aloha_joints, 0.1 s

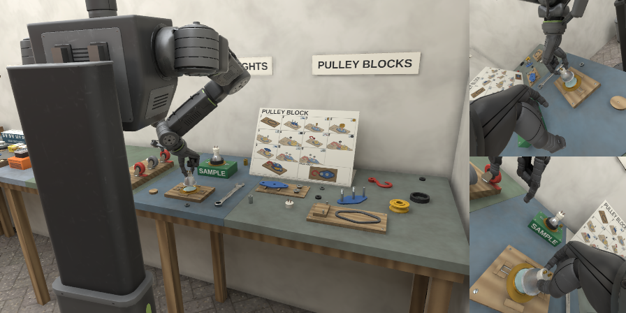R joints 79 2 -130 97 39 -78 137, 431 10 90, 0 0 -100, 95 -31 0, 9, tips 12 25 104, 13 55 105, 5 38 54, -8 35 48, -18 35 44. L joints 81 29 -120 62 -34 51 83, 543 139 139, 0 0 -100, 17 99 0, 40, tips 13 -4 105, 13 -75 106, 5 -37 62, -9 -34 55, -18 -33 50. Torso joints 922. Base. Camera -649 -507 543, 91 28 -32, 28 -96 -5
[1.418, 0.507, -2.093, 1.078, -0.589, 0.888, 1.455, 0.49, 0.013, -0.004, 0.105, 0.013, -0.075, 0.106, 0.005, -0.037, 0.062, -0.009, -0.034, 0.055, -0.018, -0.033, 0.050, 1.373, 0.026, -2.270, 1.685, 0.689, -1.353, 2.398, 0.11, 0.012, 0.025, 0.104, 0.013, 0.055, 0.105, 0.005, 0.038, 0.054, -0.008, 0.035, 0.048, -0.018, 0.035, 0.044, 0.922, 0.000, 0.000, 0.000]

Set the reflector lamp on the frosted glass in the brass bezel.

[1.418, 0.507, -2.093, 1.079, -0.589, 0.888, 1.455, 0.49, 0.012, -0.003, 0.105, 0.013, -0.075, 0.106, 0.005, -0.037, 0.062, -0.008, -0.034, 0.055, -0.018, -0.033, 0.049, 1.330, 0.002, -2.274, 1.603, 0.681, -1.326, 2.382, 0.00, 0.013, 0.031, 0.102, 0.014, 0.049, 0.104, 0.005, 0.037, 0.055, -0.008, 0.035, 0.048, -0.018, 0.035, 0.044, 0.922, 0.000, 0.000, 0.000]
